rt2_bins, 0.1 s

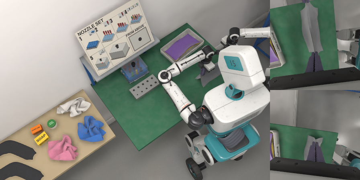R 410 -241 107, 0 0 -100, -99 -16 0, 2. L 376 -30 106, 0 0 -100, -99 -15 0, 2. Base. Camera -368 666 1763, 45 -13 -88, -43 -90 -9

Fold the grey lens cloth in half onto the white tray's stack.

0 128 128 134 128 128 128 251 128 128 134 128 128 128 252 128 128 128
